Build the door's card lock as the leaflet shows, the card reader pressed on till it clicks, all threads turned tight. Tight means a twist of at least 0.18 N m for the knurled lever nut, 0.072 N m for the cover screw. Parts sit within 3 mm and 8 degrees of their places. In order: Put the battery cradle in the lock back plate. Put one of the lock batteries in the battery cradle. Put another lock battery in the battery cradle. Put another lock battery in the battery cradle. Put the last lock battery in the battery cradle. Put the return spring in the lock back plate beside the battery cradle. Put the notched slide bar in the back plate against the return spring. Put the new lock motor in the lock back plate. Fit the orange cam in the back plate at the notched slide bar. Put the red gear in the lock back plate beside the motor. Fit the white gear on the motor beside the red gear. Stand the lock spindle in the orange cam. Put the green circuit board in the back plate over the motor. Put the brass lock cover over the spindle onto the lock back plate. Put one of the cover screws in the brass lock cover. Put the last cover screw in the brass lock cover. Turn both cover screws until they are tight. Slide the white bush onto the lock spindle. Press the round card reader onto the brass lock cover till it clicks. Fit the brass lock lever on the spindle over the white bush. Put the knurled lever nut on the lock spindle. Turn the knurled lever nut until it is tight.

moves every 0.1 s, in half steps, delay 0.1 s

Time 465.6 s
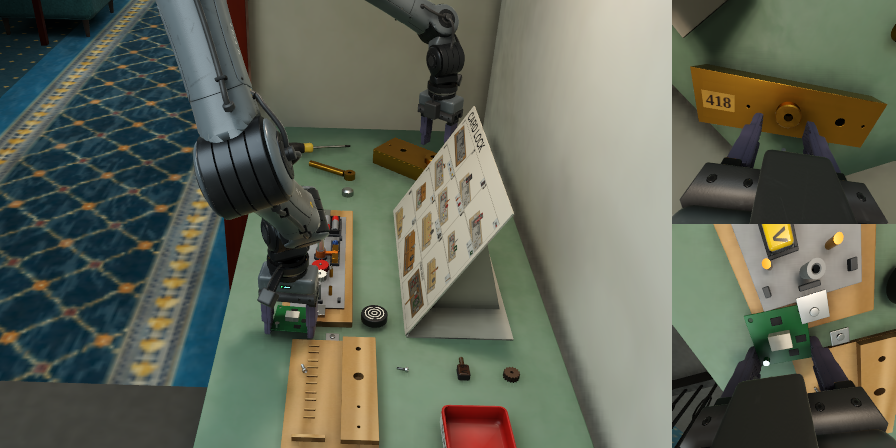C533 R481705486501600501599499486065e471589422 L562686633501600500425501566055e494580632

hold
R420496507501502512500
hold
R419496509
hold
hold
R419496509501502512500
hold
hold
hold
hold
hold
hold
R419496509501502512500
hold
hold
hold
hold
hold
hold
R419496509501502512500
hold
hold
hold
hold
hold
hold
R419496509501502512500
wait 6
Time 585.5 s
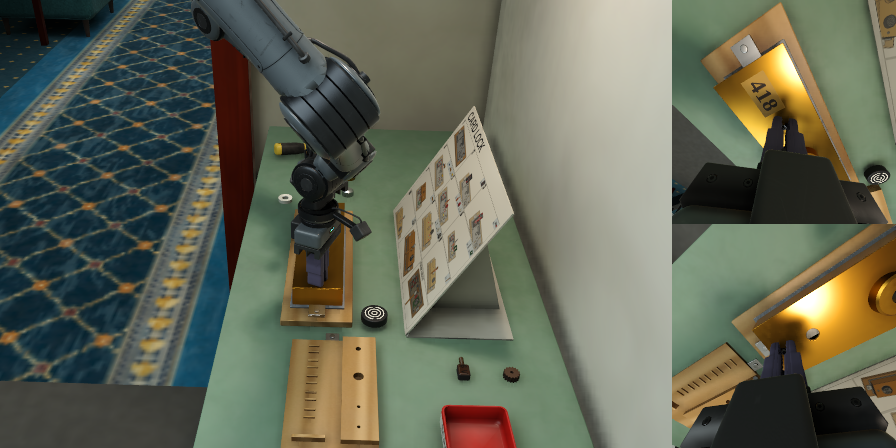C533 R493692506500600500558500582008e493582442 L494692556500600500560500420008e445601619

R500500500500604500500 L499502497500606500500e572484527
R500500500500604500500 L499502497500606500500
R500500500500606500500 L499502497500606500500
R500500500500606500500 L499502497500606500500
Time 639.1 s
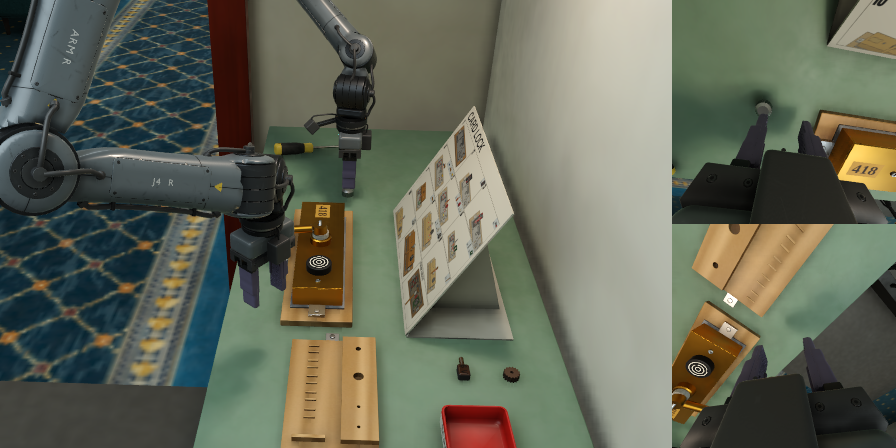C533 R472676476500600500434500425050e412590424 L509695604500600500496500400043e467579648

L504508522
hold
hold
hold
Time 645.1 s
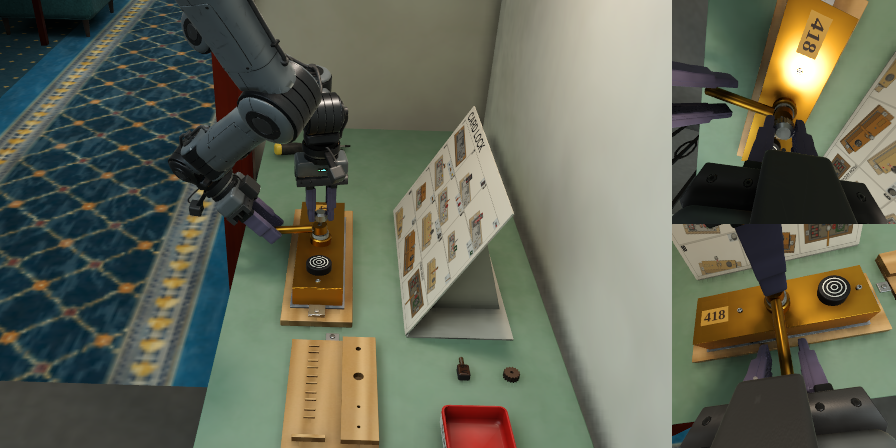C533 R472688540571571497497500400030e479595484 L493679539500600501599500514026e437605604

L498510499
L502508501
L500506500
L500504500
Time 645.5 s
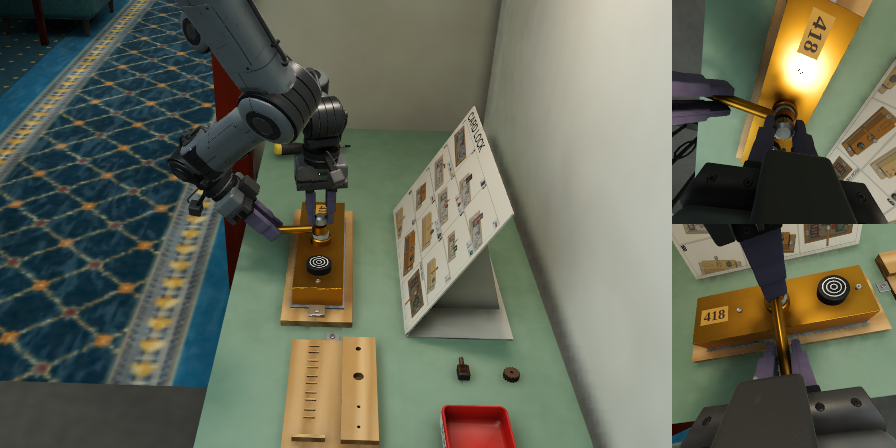C533 R472688540571571497497500400021e479595484 L493681540500600501599500514026e436605604

hold
hold
hold
hold
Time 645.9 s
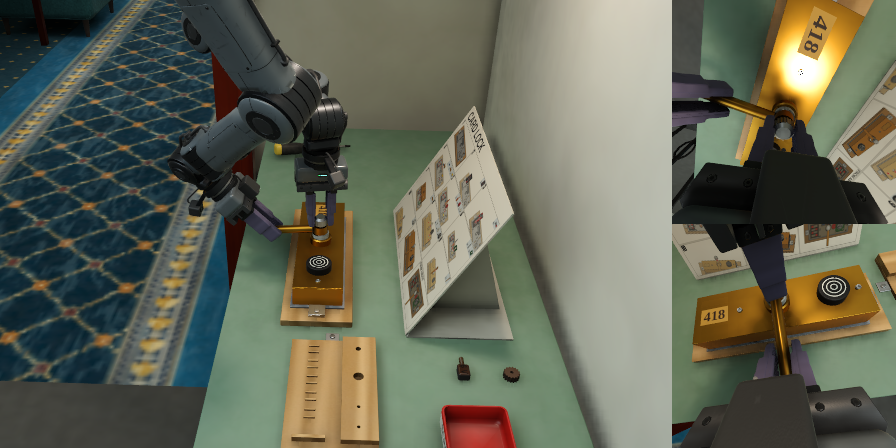C533 R472688540571571497497500400021e479595484 L493681539500600500599500514026e437605605

L500500500500544500500e491500496
L499500497500586500500
L499500497500600500500
L500500500499604502500
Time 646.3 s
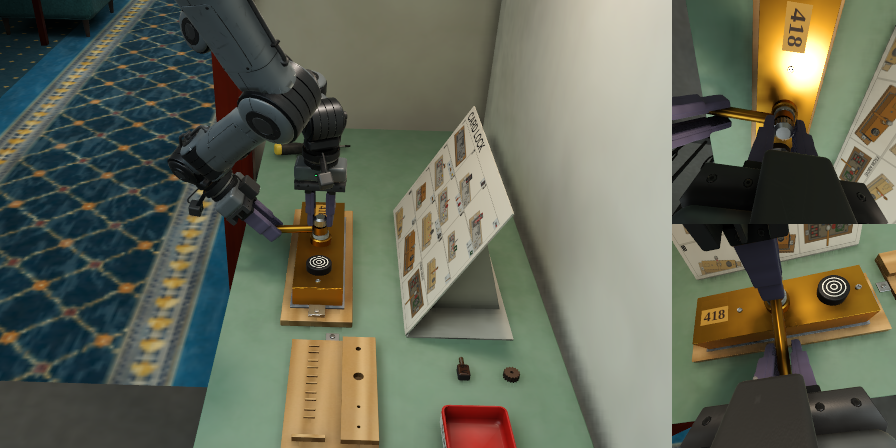C533 R472688540571571497497500400021e479595484 L493681539501600501598500482026e436605605

L498500499499602502500
L498500499500602500500
L498500499500602500500e546496510
L498500499500602500500
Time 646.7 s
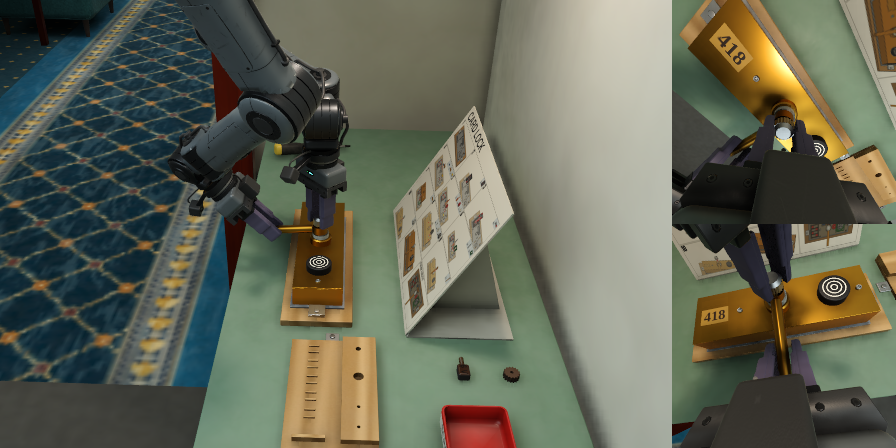C533 R472688540571571497497500400021e479595484 L493682539500600500548500413026e446605607

L498500499500602500500
L498500499499600502500e564490514
L499500497499600502500
L498500499499602502500
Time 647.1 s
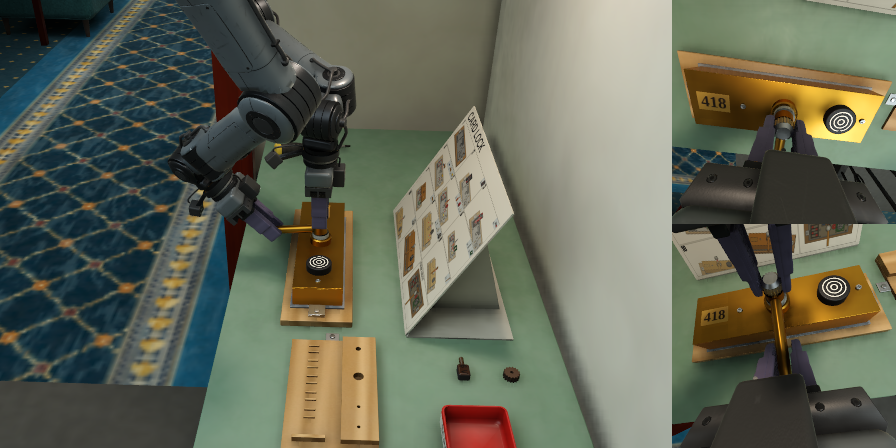C533 R472688540571571497497500400021e479595484 L493682540500600501482501402026e456604609

L498500499498602499500
L498500499498600499500
L498500499499600502500
L499500497499602502500
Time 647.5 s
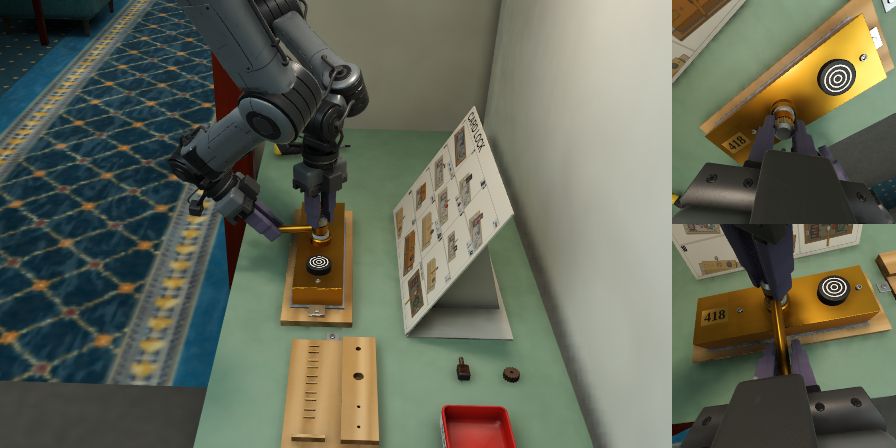C533 R472688540571571497497500400021e479595484 L493682540501600500413501451026e473598612

L498500499499602502500
L498500499499602502500
L500500500499602502500e555470498
L500500500499602502500
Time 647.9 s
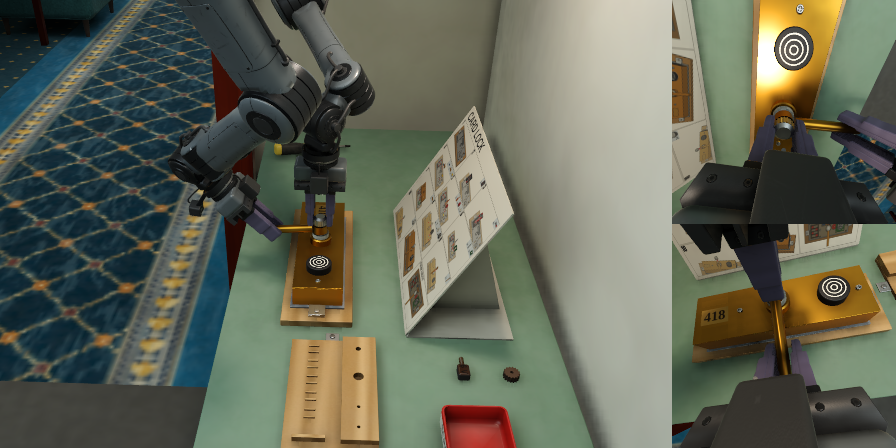C533 R472688540571571497497500400021e479595484 L493682540500600500401500517026e482594613

L500500500499602502500
R500500500 L499500497500602500500
L501500498500602500500
L501500498500602500500
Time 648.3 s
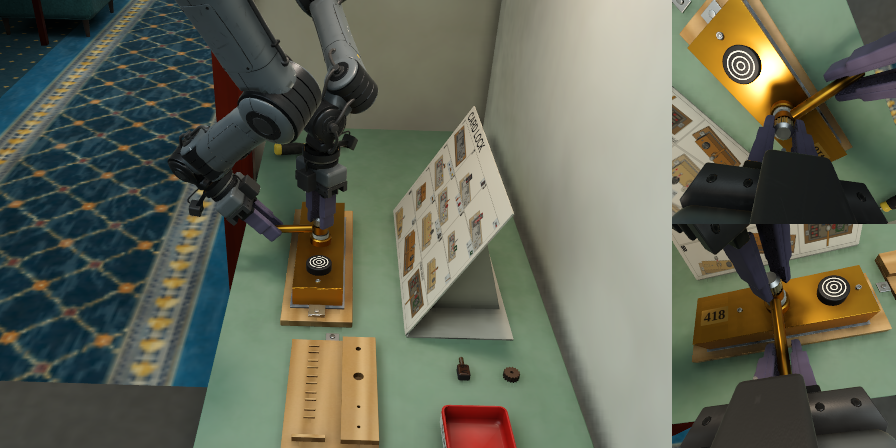C533 R472688540571571497497500400021e479595484 L493682540500600500442500581026e492587611

L501500498500602500500
L501500498500594500500
L500500500499558502500
L500500500499520502500
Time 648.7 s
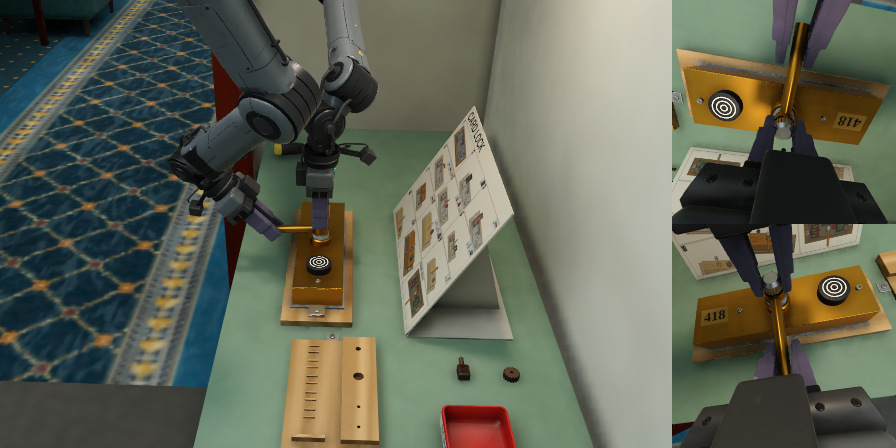C533 R472688540571571497497500400021e479595484 L493682540500600500514500599026e500581608

hold
hold
L500500500500500500510
L500500500500500500507
hold
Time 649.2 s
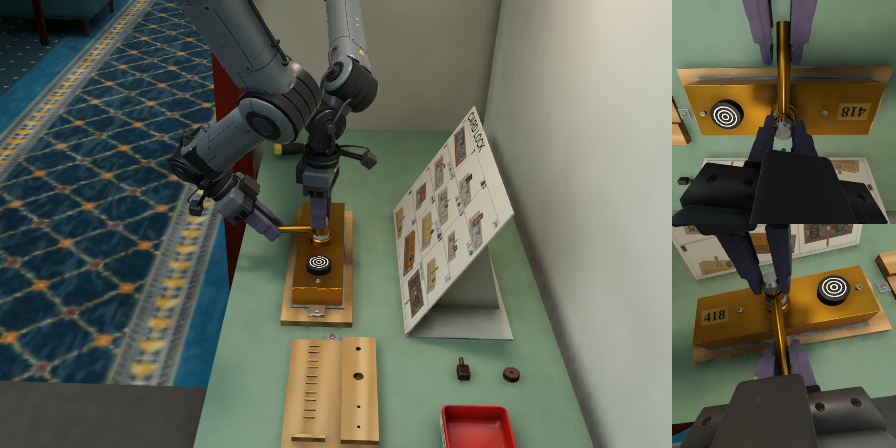C533 R472688540571571497497500400021e479595484 L493682540500600500522500597026e501581608

hold
L500498500500476500500
L498498499500436500500e480516508
L498500499500408500500
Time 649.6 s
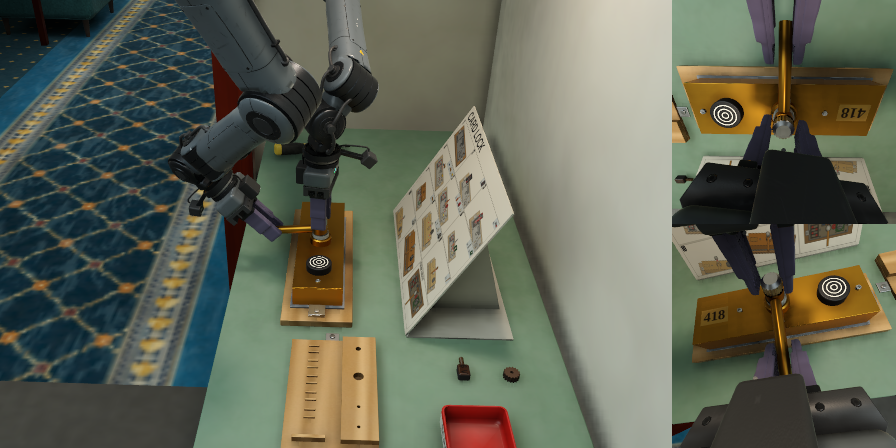C533 R472688540571571497497500400021e479595484 L494681540500600500515500599033e500581608

L500500500500398500500
L500500500501396498500
L500500500501398498500
L500500500500398500500
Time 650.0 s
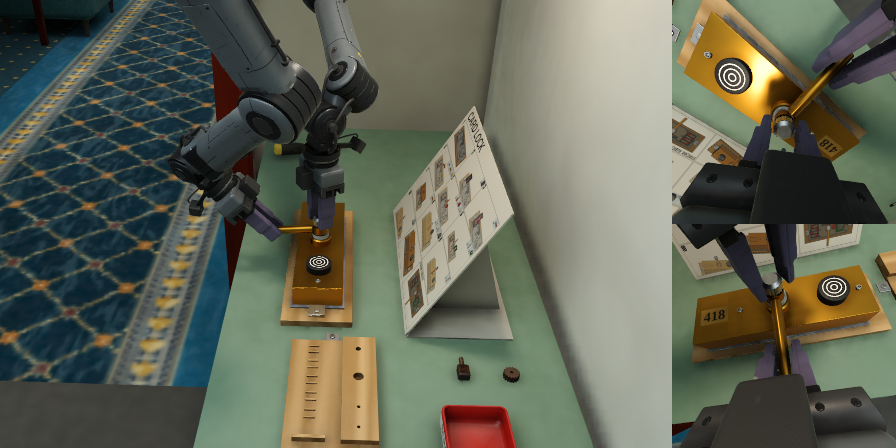C533 R472688540571571497497500400021e479595484 L493681539500600500444500583033e492587611

L500500500500398500500
L500500500500398500500
L500500500500398500500
L500500500500398500500e455522500
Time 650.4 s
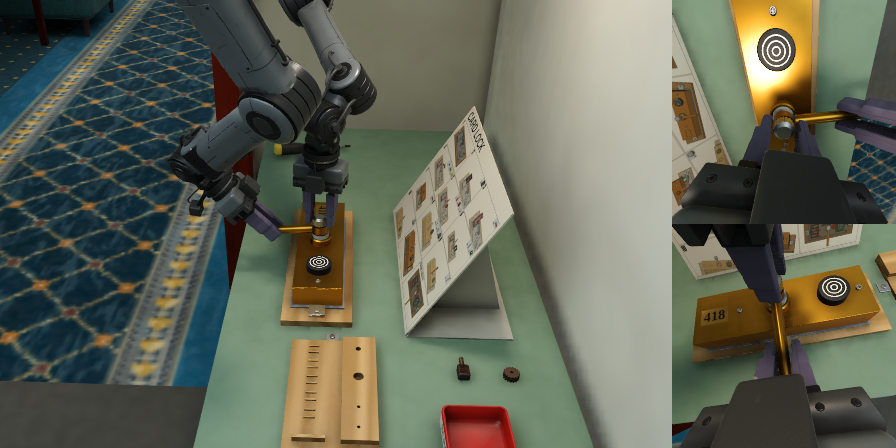C533 R472688540571571497497500400021e479595484 L493681539500600500402500520033e482593612

L500500500500398500500
L500500500500398500500
L500502500500398500500
L501500498500398500500
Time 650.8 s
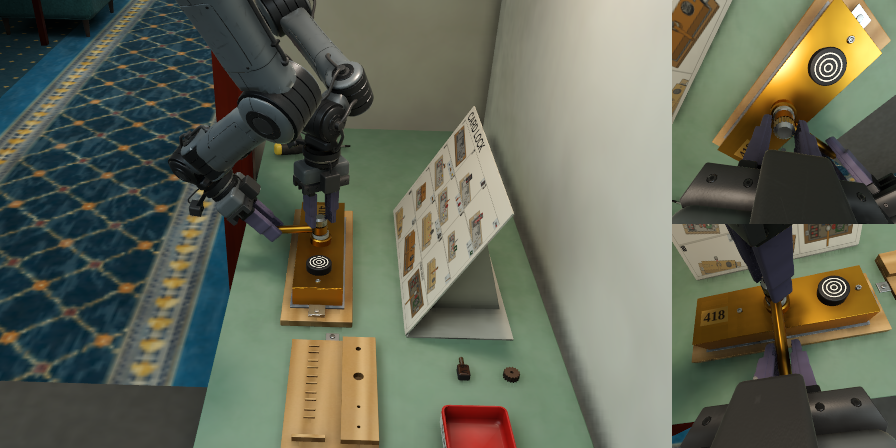C533 R472688540571571497497499400021e479595484 L493681540500600500416500445033e471599612

L501500498501398498500
L500500500501400498500
L498500499500400500500e439514487
L500500500500398500500
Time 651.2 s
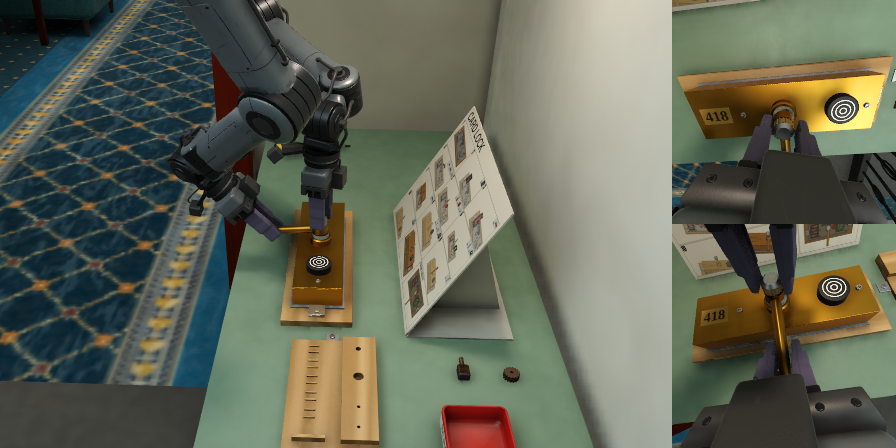C533 R472688540571571497497500400021e479595484 L493681539500600500479500402033e457603609

L500498500501398498500
L500500500501400498500
L500500500498400499500
L500498500498398499500e464500495
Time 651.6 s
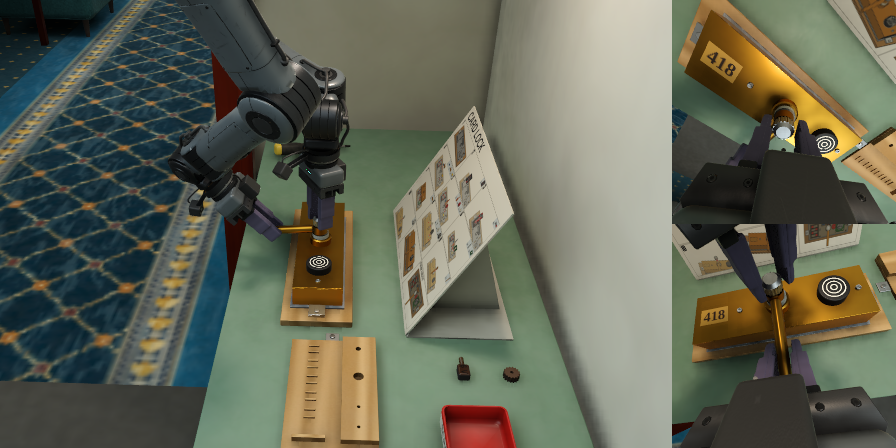C533 R472688540571571497497500400021e479595484 L493682540500600501554501416033e444605606

L500500500501398498500
L503500499501400498500
L501500498500400500500e462500487
L500500500500422500488
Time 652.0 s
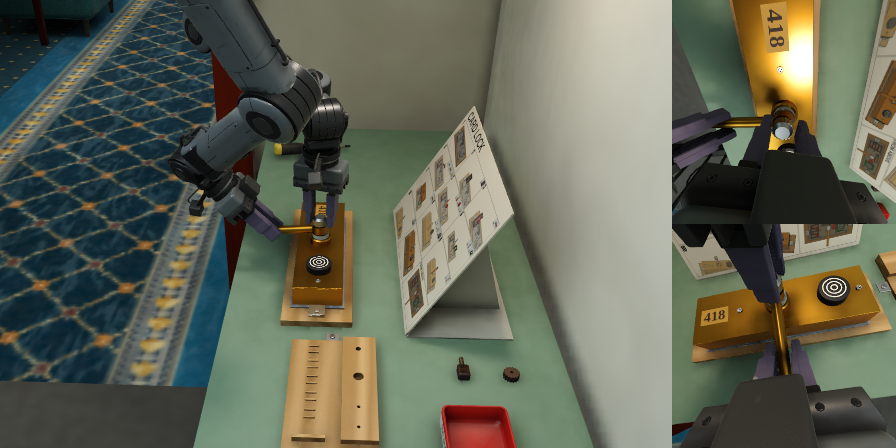C533 R472688540571571497497500400021e479595484 L493681540500600500598500479033e436605604

L497500501501464498500
hold
hold
L501500498
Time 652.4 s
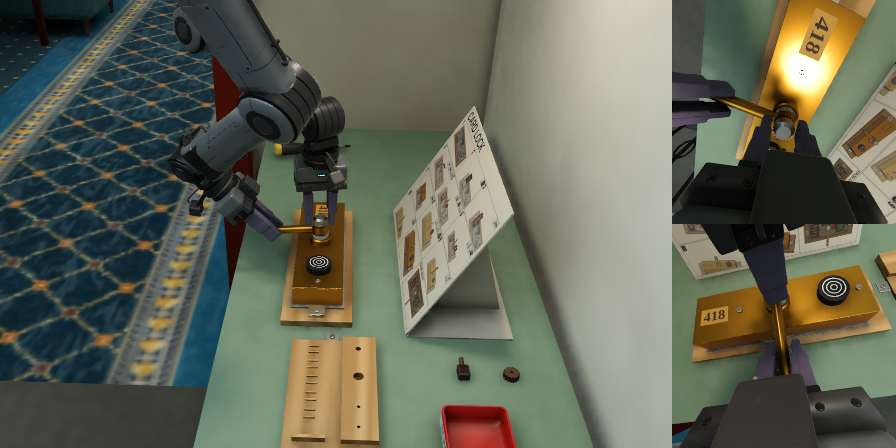C533 R472688540571571497497500400021e479595484 L493681540500600500599500515033e433605603

hold
hold
L501500498500500500493
L501500498500524500500
L501500498499564502504
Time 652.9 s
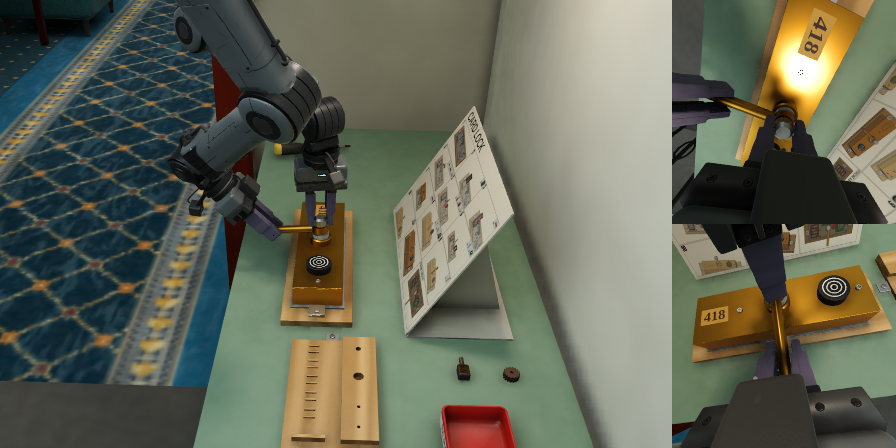C533 R472688540571571497497500400021e479595484 L493681540500600501599500512026e433605603

L500500500497592501500
L500500500498602499500
L500500500500602500500
L501500498502602501500
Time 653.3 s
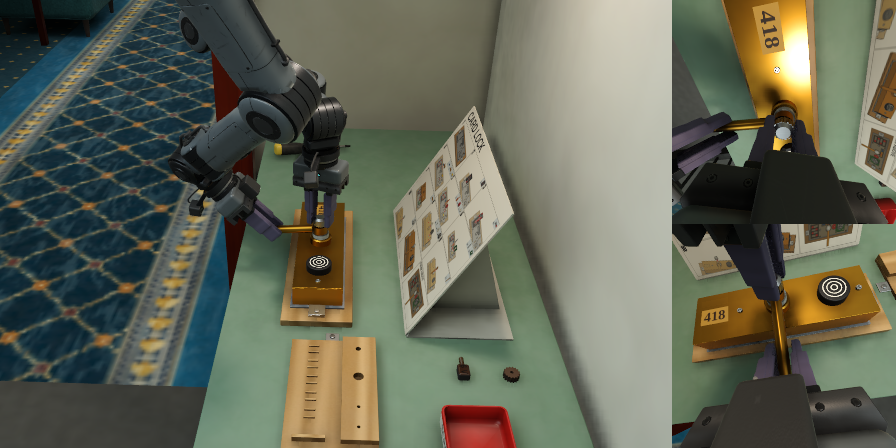C533 R472688540571571497497500400021e479595484 L493681540501600500589500454026e436605605

L501500498500602500500
L500500500499602502500
L500500500499602502500
L501500498500600500500e555494512
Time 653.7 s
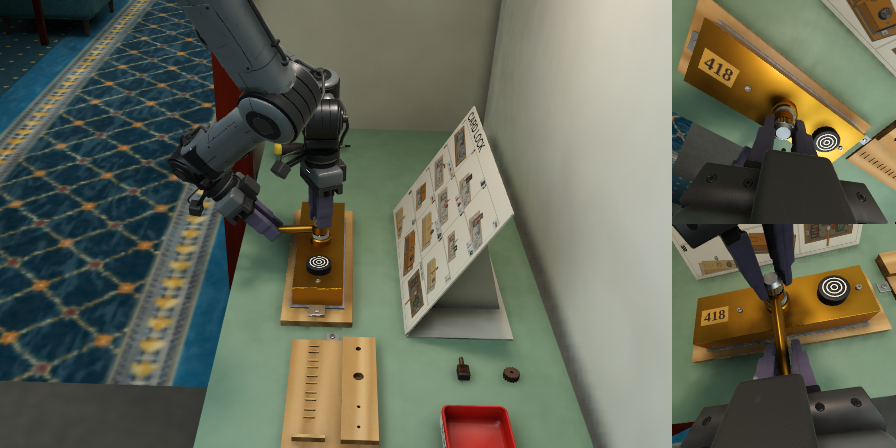C533 R472688540571571497497500400021e479595484 L493681540500600500530500405026e443605606

L501500498500600500500
L501500498500602500500
L499500497500602500500
L501500498499600502500
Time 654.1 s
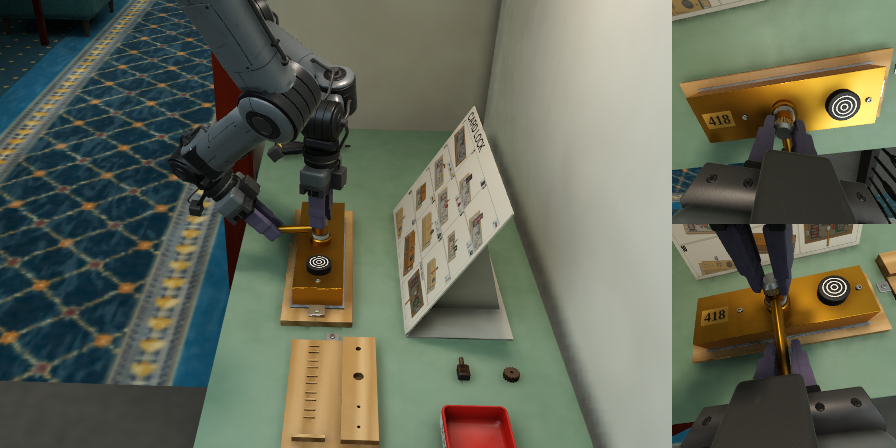C533 R472688540571571497497500400021e479595484 L493681540500600501454501411026e455604608

L501500498497600501500e570478517
L499500497497602501500
L498500499500602500500
L498500499500602500500
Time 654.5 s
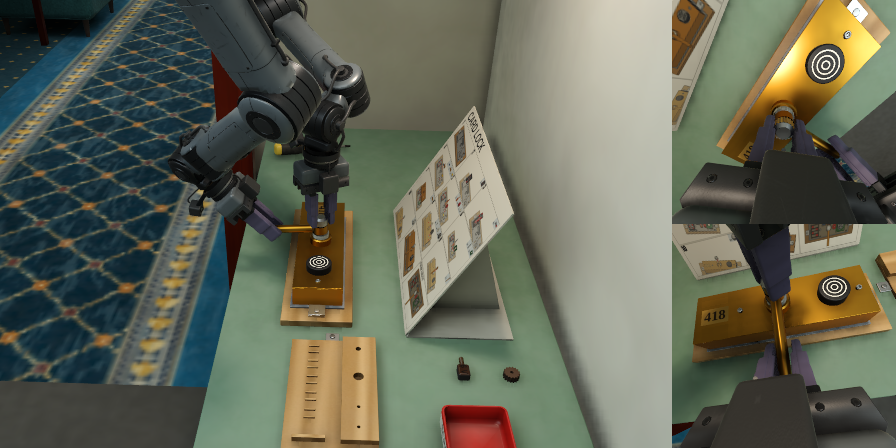C533 R472688540571571497497500400021e479595484 L493682540500600500405500469026e470599611

L498500499499602502500
L498500499499602502500
L498500499500602500500
L500500500500602500500
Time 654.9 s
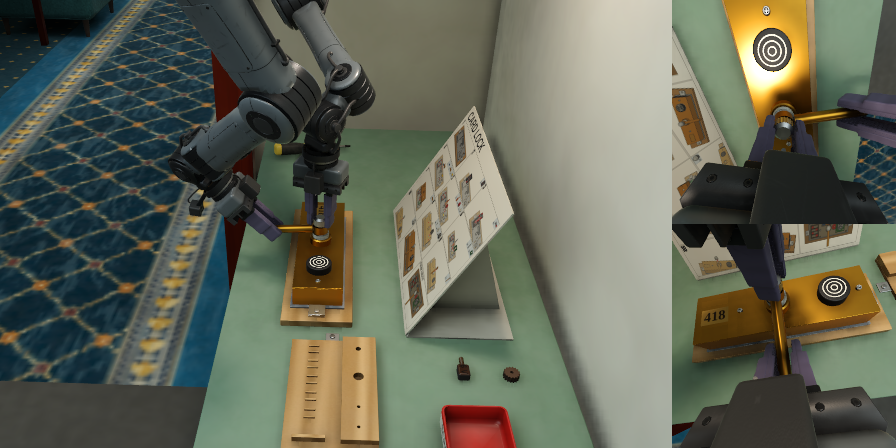C533 R472688540571571497497500400021e479595484 L493682539500600500411500545026e482594612

L500500500501602503500
L500500500502602501500
L500500500500602500500
L500500500500602500500
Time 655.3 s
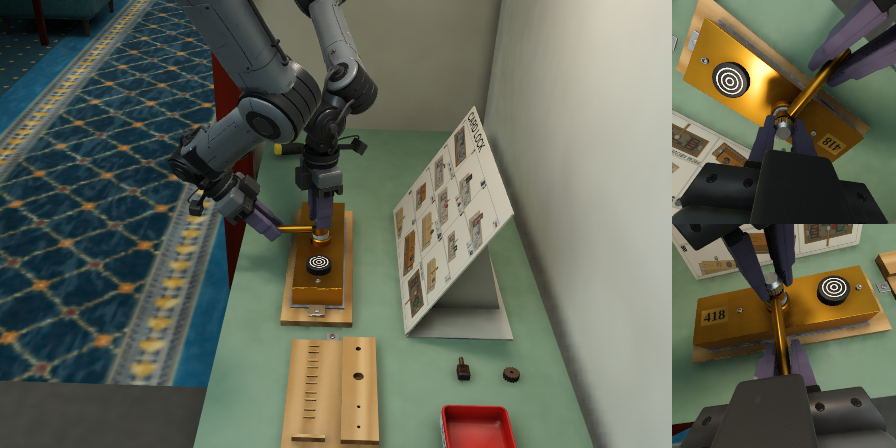C533 R472688540571571497497500400021e479595484 L493682539500600500468500595026e492588611

L500500500500578500500
L500500500500536500500
hold
hold
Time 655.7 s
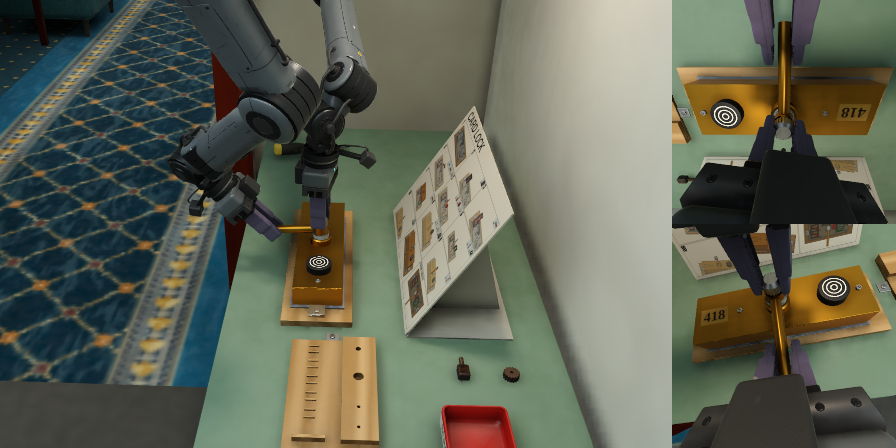C533 R472688540571571497497500400021e479595484 L493682540500600500522500598026e498583609

L500500500499500502510
L500500500499500502507
hold
hold
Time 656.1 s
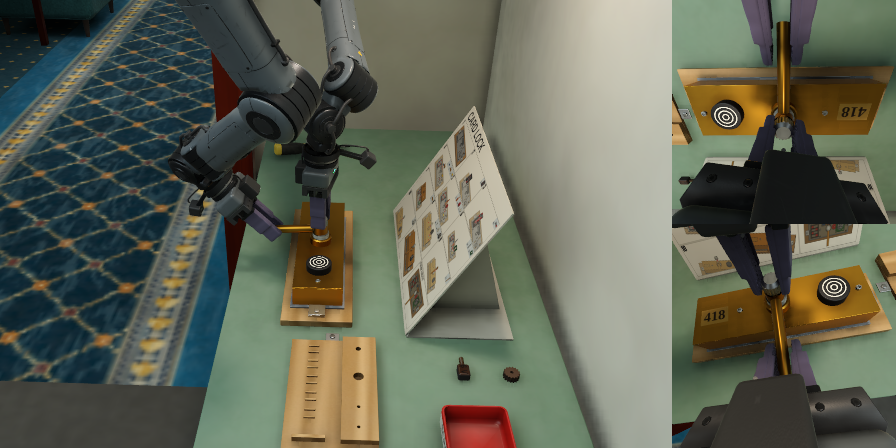C533 R472688540571571497497500400021e479595484 L493682540500600500523500597026e498583609

hold
hold
L500500500500492500500
L500500500500456500500
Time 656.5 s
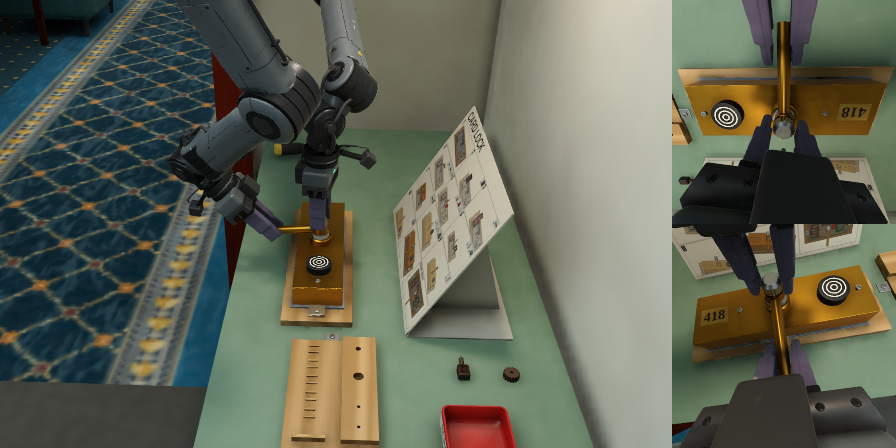C533 R472688540571571497497500400021e479595484 L493682540500600500522500597033e498583609

L500500500500418500500
L498500499500402500500
L500500500500398500500e464524504
L500500500500398500500
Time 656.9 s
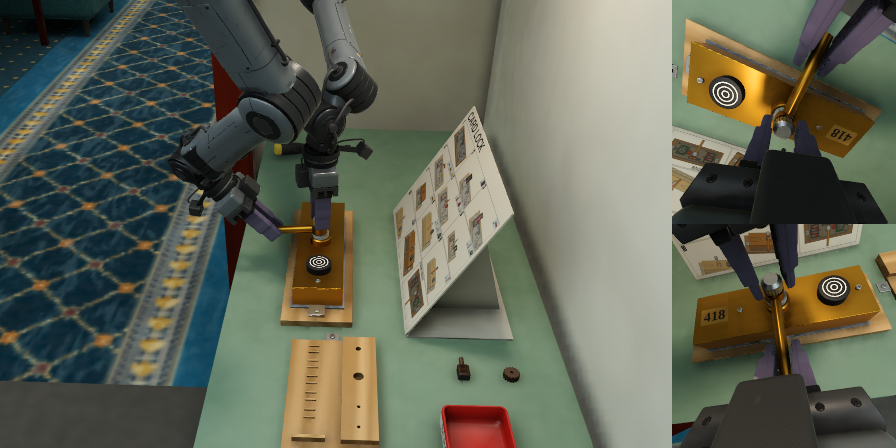C533 R472688540571571497497500400021e479595484 L493682539500600500471500596033e492588611

L502500501500398500500
L500500500502398501500
L500500500500398500500
L501500498500398500500
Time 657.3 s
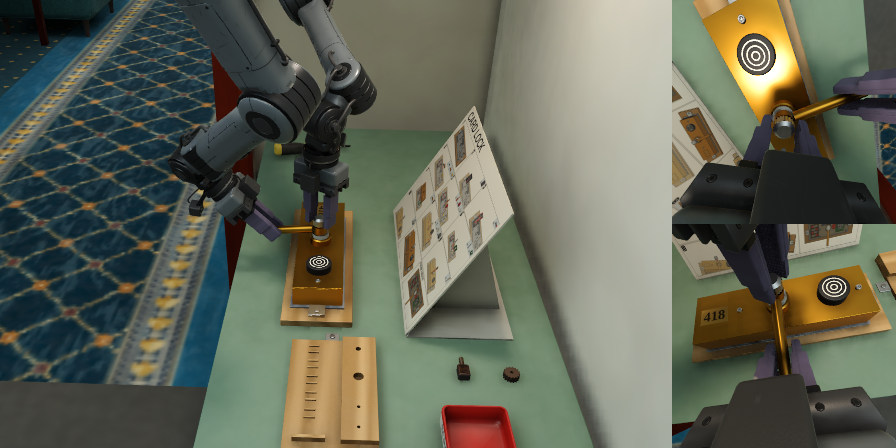C533 R472688540571571497497500400021e479595484 L493682540500600500412500548033e483593612

L499500502500398500500
L498500499501398498500
L500500500500398500500
L501500498500400500500
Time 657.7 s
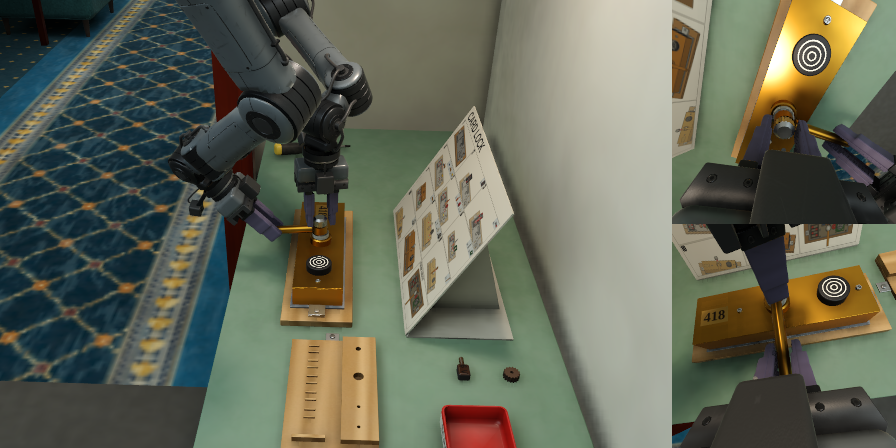C533 R472688540571571497497500400021e479595484 L493682540500600500404500471033e470599612

L501500498500400500500
L500500500500398500500
L500500500500398500500
L500500500501398498500e445510488
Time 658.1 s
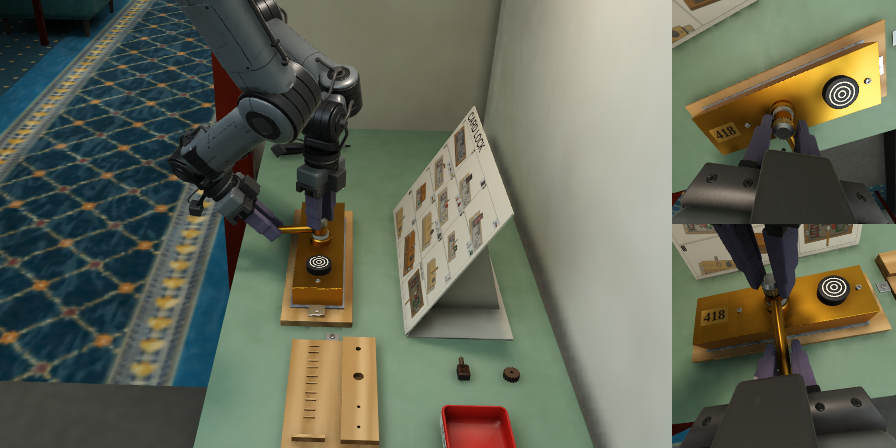C533 R472688540571571497497500400021e479595484 L493682539499600500452500412033e456604608

L500500500501400498500
L502500501501400498500
L498500499500398500500
L498498499498398499500
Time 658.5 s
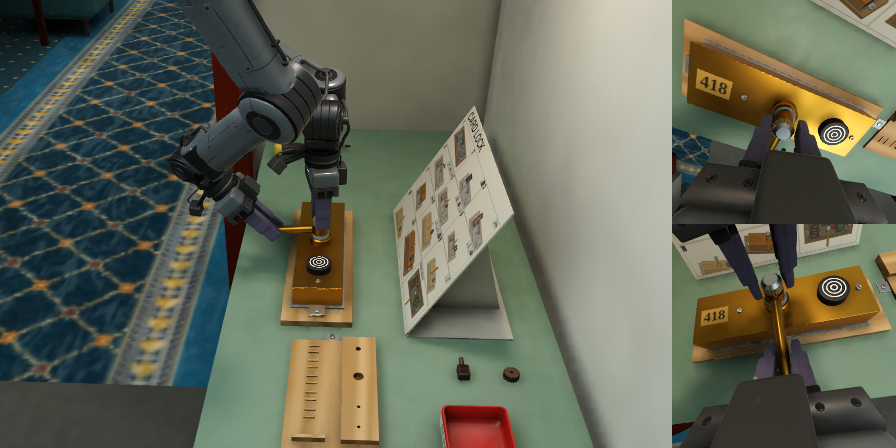C533 R472688540571571497497500400021e479595484 L493682540500600501528501404033e444605606

L500500500501400498500
L502500501501400498500
L503500499499400497500
L500500500500400500500e485498495
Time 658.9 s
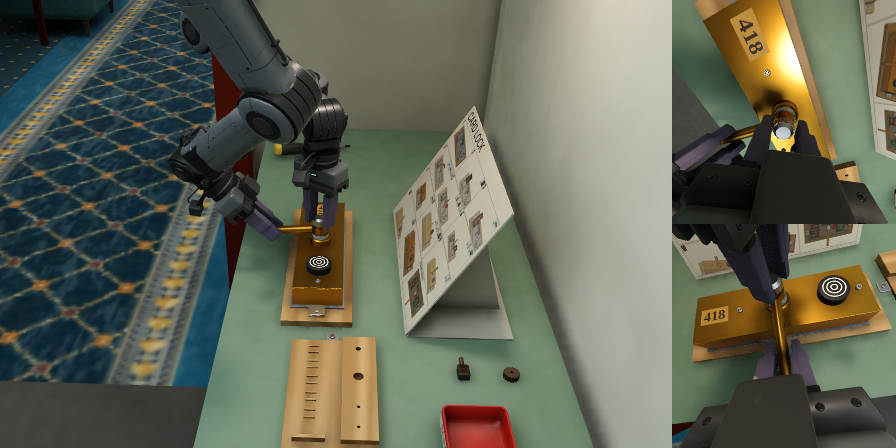C533 R472688540571571497497500400021e479595484 L493682540500600500587500451033e435605604

L500500500500406500500
L502500501501442498500
L498500499500480500500
L500500500500498500500
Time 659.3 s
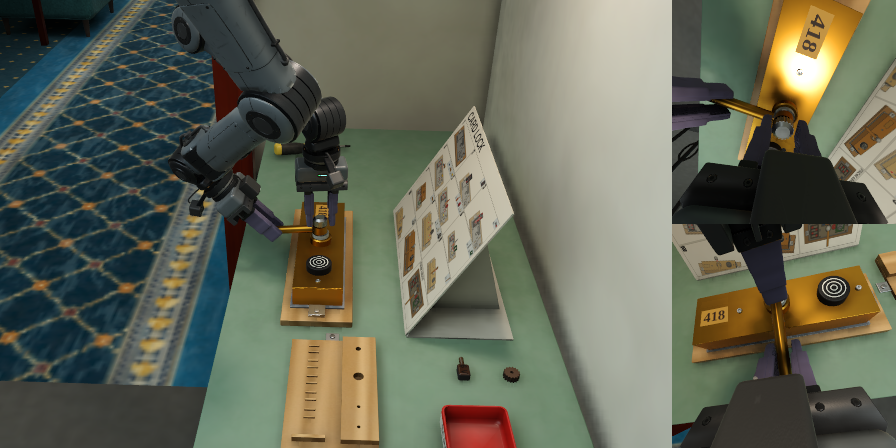C533 R472688539571571497497499400021e479595484 L493682540500600500599500513033e432605603

L500500500500502500488
hold
hold
hold
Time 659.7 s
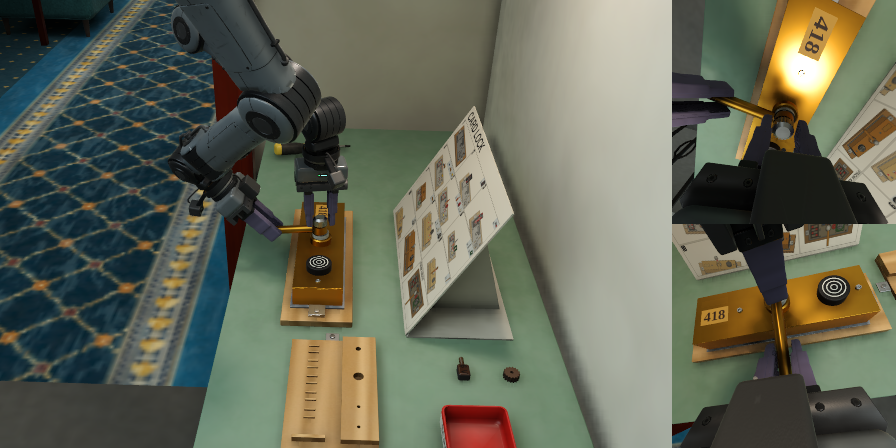C533 R472688540571571497497500400021e479595484 L493682540500600500599500514033e432605602

hold
hold
L500500500500508500492
L501500498500544500500
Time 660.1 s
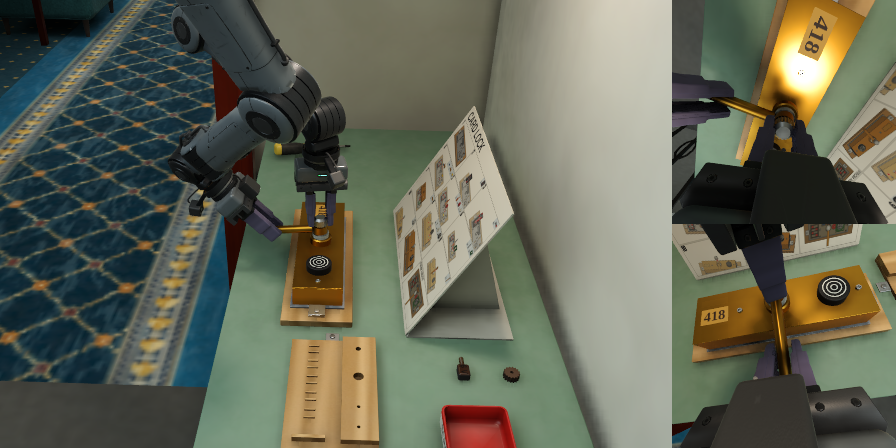C533 R472688540571571497497500400021e479595484 L493682540500600500599500513026e432605602

L501500498500582500500
L501500498500598500500
L500500500498602499500
L500500500498602499500
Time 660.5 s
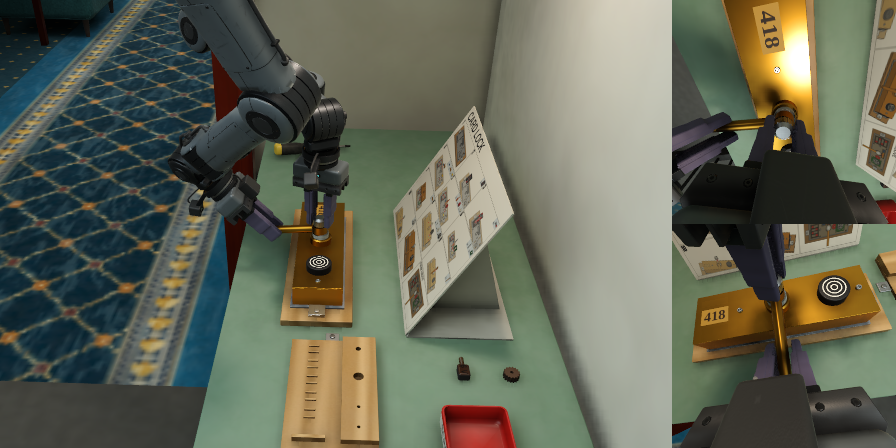C533 R472688540571571497497500400021e479595484 L493682540500600501589500454026e435605604

L501500498500602500500e537502507
L501500498500602500504
L501500498499600502500
L501500498499600502500e551494510
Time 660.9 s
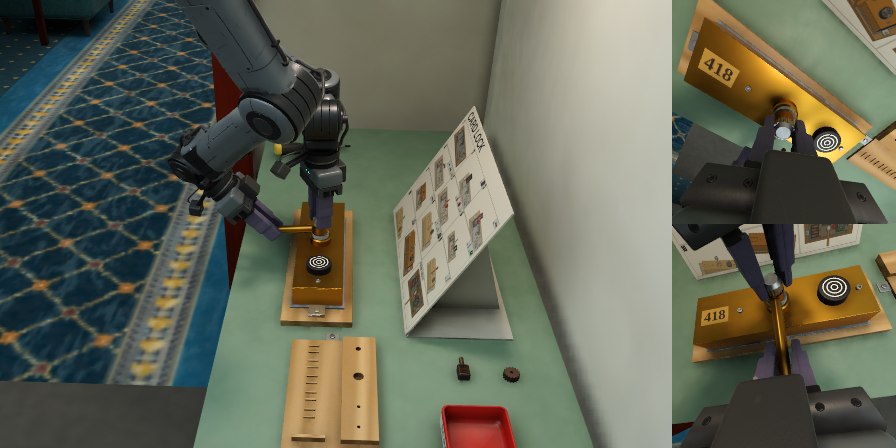C533 R472688540571571497497500400021e479595484 L493682540500600500530500405026e442605606

L501500498500602500500
L501500498498602499500
L501500498498602499500
L499500497500602500500
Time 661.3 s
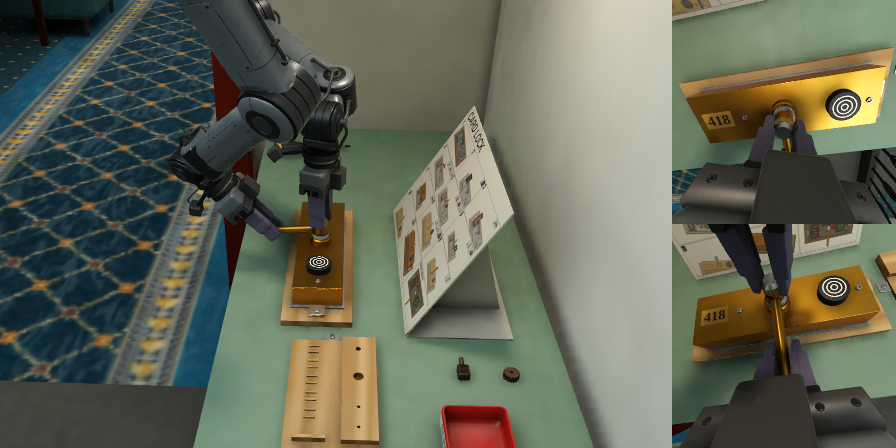C533 R472688540571571497497500400021e478595484 L493682540500600500455500411026e454604609

L499500497499600502500
L499500497499600502500
L499500497500602500500
L498500499500602500500
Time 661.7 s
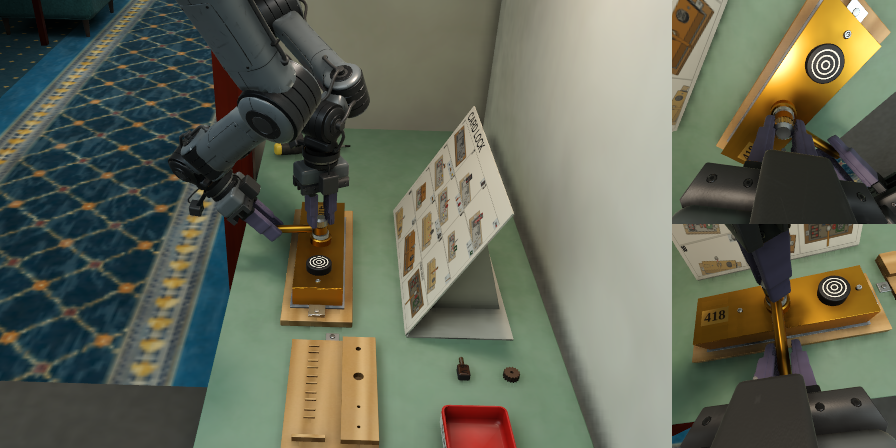C533 R472688540571571497497500400021e479595484 L493682540500600500405500469026e468600611

L500500500499602502500
L500500500499602502500
L500500500500602500500
L500500500500602500500
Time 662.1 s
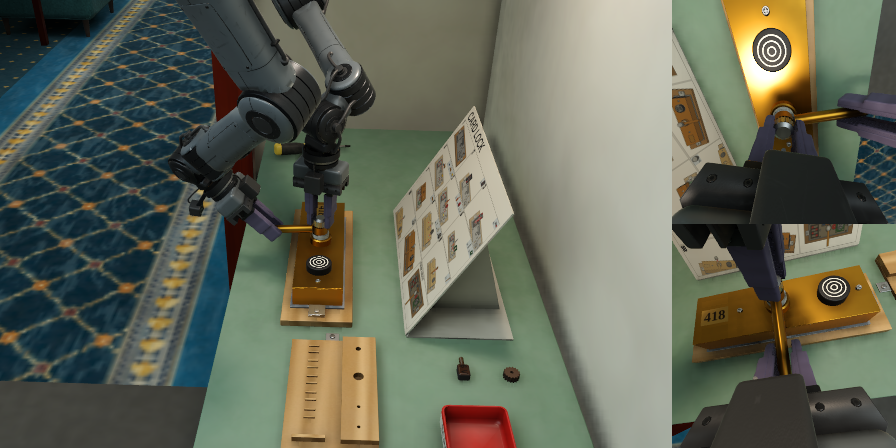C533 R472688540571571497497500400021e479595484 L493682539500600500411500545026e481594612

L500500500500602500500
L500500500500602500500e551470492
L500500500500600500500
L500500500500602500500
